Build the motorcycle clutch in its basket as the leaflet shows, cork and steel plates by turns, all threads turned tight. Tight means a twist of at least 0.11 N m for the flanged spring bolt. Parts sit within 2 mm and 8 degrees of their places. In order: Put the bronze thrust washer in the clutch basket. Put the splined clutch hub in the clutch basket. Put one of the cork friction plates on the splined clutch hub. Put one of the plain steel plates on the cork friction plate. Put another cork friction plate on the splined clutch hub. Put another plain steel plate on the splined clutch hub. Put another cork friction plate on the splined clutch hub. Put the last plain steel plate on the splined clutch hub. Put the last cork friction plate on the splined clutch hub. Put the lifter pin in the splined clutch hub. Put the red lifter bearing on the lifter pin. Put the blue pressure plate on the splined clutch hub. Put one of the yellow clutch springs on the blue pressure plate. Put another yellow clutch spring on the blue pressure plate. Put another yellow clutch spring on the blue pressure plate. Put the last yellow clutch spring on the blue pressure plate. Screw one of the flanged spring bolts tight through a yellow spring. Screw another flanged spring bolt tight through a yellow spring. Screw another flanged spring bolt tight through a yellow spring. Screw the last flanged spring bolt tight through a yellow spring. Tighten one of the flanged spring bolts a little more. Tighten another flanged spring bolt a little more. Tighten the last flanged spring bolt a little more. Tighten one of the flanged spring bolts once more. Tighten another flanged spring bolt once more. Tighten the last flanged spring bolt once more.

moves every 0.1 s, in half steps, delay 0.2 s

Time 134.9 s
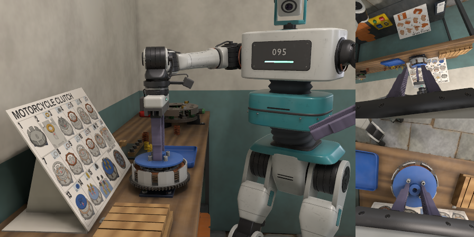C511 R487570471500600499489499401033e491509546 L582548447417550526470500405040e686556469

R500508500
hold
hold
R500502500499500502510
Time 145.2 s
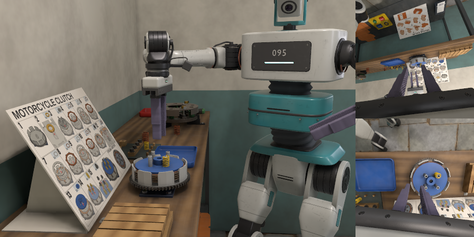C511 R486559489500600499474499403030e482505564 L582548447417550526470500405040e686556469

R472512620503486499500
R472514620503486499500
R470518620503488499500
R470522620503486499500
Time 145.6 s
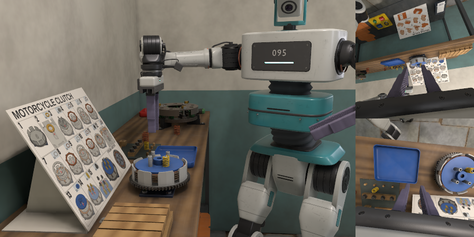C511 R480561516499600499485499401030e477507590 L582548447417550526470500405040e686556469

R473524619503484499500
R475530613501484498500
R479540593501486498500
R483546569502488501500
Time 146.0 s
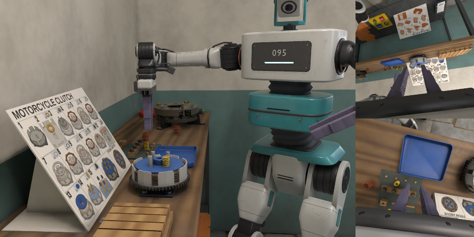C511 R474565543500600500496500400030e483507617 L582548447417550526470500405040e686556469

R489542537
R497530512
R500516500
hold
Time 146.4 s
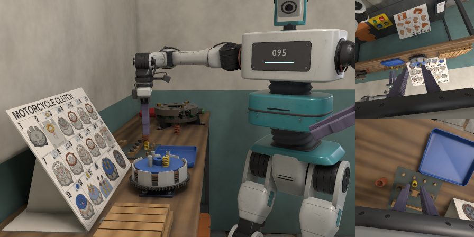C511 R470575558500600500504500400030e490506631 L582548447417550526470500405040e686556469

hold
R500500500
R500502500
R498516499
R496532498
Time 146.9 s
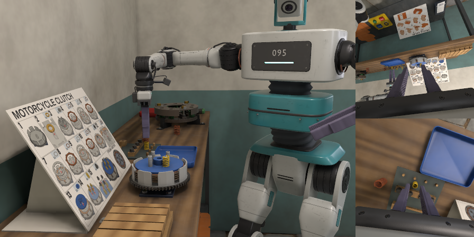C511 R470577558500600500504500400030e490506631 L582548447417550526470500405040e686556469

R499536497
R500530500
R500518500
hold
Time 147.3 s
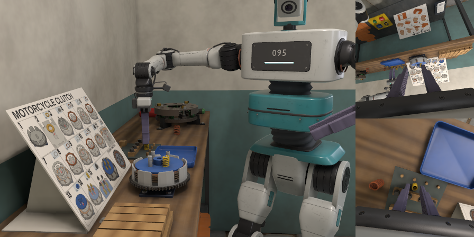C511 R470583558500600500504500400030e489507630 L582548447417550526470500405040e686556469

hold
R500500500501500498470
hold
hold
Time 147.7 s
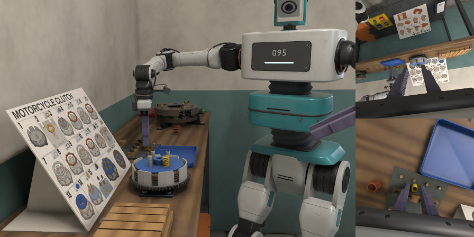C511 R470585558500600500504500400030e489507630 L582548447417550526470500405040e686556469

hold
hold
hold
R500484496
R502466486
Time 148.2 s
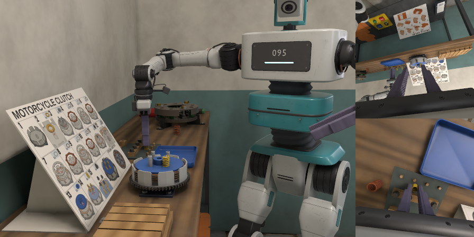C511 R470585558500600501504501400017e489507630 L582548447417550526470500405040e686556469

R507452457500502500500
R512444425500506500500e468502441
R512444403500506500500
R512450392500506500500
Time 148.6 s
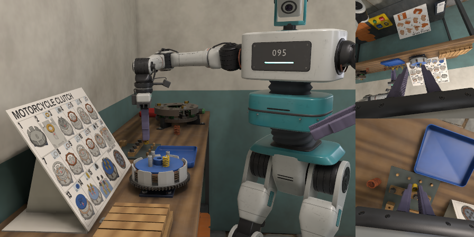C511 R471577551500600500503500400017e487508626 L582548447417550526470500405040e686556469

R516456388500506500500
R515458385500504500500
R515462385497504501500
R515464385497506501500
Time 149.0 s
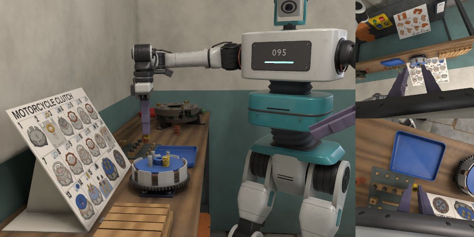C511 R474565527501600501498501400017e479508604 L582548447417550526470500405040e686556469

R515464385499506502500e507476384
R516466383499504502500
R516470383497504501500
R516474383497506501500
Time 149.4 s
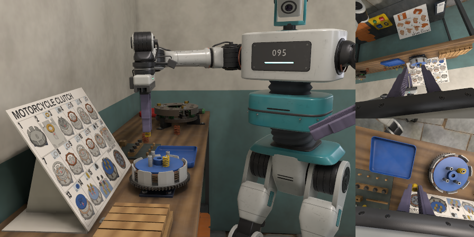C511 R477557501501600501494501400017e478505577 L582548447417550526470500405040e686556469

R515482385497506501500
R512492392497506501500
R509514421497504501500
R505532452499504502500
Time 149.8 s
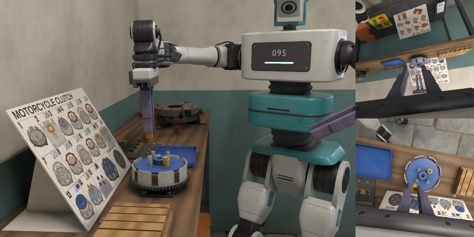C511 R481552476501600501490501401017e488500551 L582548447417550526470500405040e686556469

R498536478
R497530492497500501500
R498518499
hold
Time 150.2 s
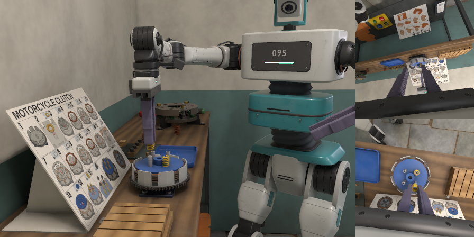C511 R482557466501600501487501401017e496501538 L582548447417550526470500405040e686556469

hold
hold
R501508498
R501514498
R500516500502500501500
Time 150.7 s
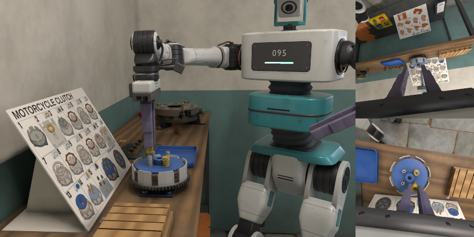C511 R482560466501600500487500401017e495502539 L582548447417550526470500405040e686556469

R500514500
R500510500
hold
hold
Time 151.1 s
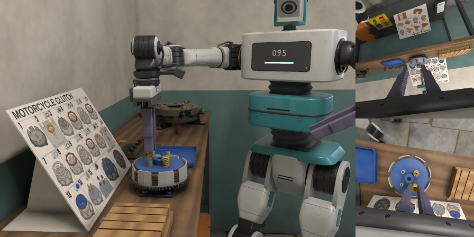C511 R482563466500600501487501401017e496503539 L582548447417550526470500405040e686556469

hold
R499512502
R499524502
R499528502
R498530499500500500510
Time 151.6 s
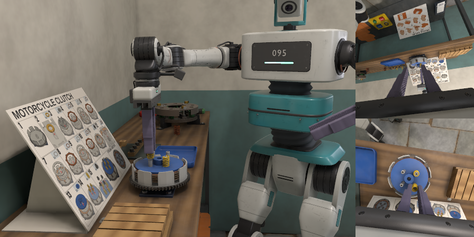C511 R482564466500600501487501401017e496504539 L582548447417550526470500405040e686556469

R497532501
R500508500
hold
hold
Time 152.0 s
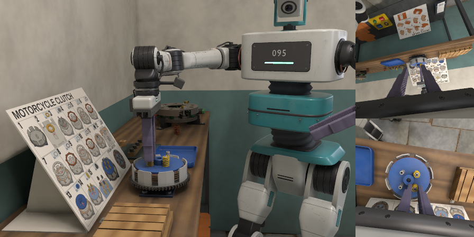C511 R481569466501600501487501401017e495507540 L582548447417550526470500405040e686556469

hold
R500482500
R498464504
R488458523500500500503
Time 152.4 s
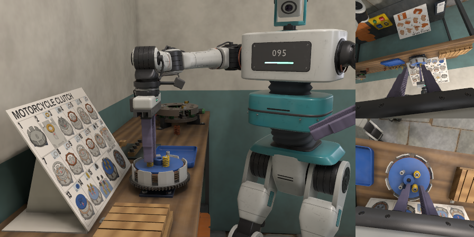C511 R482569466500600501487501401027e495507540 L582548447417550526470500405040e686556469

R476460548
R460470581
R451484603
R445496612
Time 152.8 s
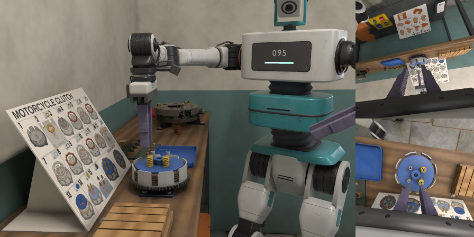C511 R478560474500600500487500401029e491503545 L582548447417550526470500405040e686556469

R445504612
R447508612
R447508612
R445508612
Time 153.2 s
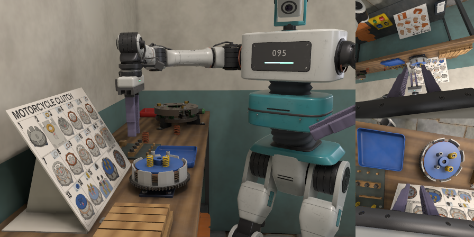C511 R466559499500600500487500401030e480504569 L582548447417550526470500405040e686556469

R445510612
R445512612
R446514610
R446516610
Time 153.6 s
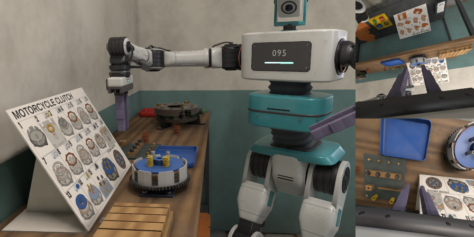C511 R454561524500600500487500401030e477506592 L582548447417550526470500405040e686556469

R446518610
R446522610
R450528607
R457536588
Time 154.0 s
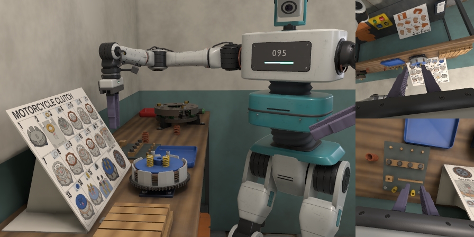C511 R442565549501600500487500401030e480507610 L582548447417550526470500405040e686556469

R466544566
R483542536
R495532511
R499516502
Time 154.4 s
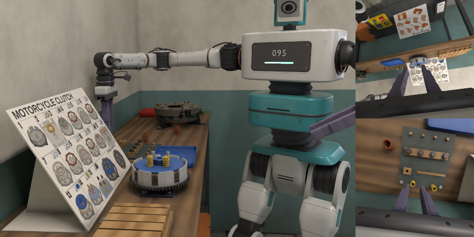C511 R433574567501600500487500401030e484507621 L582548447417550526470500405040e686556469

hold
hold
R500518500
R502534501
